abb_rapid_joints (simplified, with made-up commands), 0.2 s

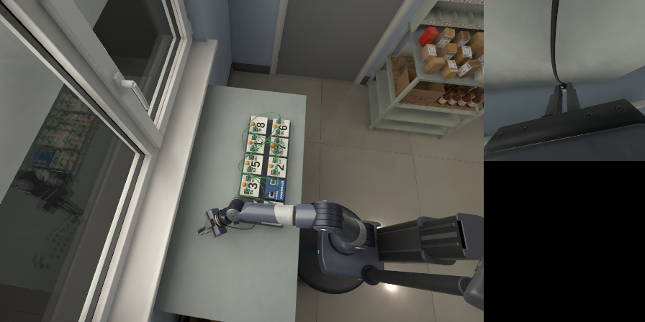R joints 0 44 62 40 36 123, 751 80 843, 65 37 -66, -52 85 -3, 11. Torso joints 277. Base. Camera 554 168 1935, 6 -37 -93, -99 -14 -1
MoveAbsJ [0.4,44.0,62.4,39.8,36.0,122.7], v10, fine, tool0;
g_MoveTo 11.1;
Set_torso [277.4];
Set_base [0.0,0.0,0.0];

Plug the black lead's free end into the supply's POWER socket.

MoveAbsJ [0.3,41.9,55.2,26.2,48.4,126.4], v300, fine, tool0;
g_MoveTo 0.0;
Set_base [-0.1,0.0,0.0];
